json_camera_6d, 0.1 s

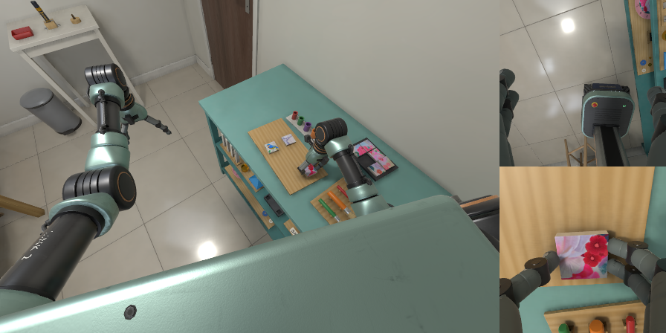R 243 9 788, 0 49 87, 89 -40 23, 46, tips 0 -31 145, 12 31 146, -12 31 146. L -381 -116 718, 0 50 87, 97 -22 13, 126, tips 0 75 145, 12 -74 147, -12 -74 147. Base. Camera 727, 0 -50 -87
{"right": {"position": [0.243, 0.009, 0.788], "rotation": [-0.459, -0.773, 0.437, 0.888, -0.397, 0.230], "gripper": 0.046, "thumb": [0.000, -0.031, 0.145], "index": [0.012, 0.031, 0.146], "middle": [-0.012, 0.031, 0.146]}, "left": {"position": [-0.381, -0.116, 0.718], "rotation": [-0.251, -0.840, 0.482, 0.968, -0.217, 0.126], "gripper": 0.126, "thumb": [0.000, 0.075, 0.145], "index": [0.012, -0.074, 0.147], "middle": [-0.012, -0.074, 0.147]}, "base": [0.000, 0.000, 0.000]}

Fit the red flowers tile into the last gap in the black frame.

{"right": {"position": [0.251, -0.002, 0.773], "rotation": [-0.543, -0.731, 0.414, 0.840, -0.470, 0.273], "gripper": 0.031, "thumb": [0.000, -0.023, 0.143], "index": [0.012, 0.025, 0.145], "middle": [-0.012, 0.025, 0.145]}, "left": {"position": [-0.381, -0.116, 0.718], "rotation": [-0.251, -0.840, 0.481, 0.968, -0.217, 0.126], "gripper": 0.126, "thumb": [0.000, 0.075, 0.145], "index": [0.012, -0.074, 0.147], "middle": [-0.012, -0.074, 0.147]}, "base": [0.000, 0.000, 0.000]}
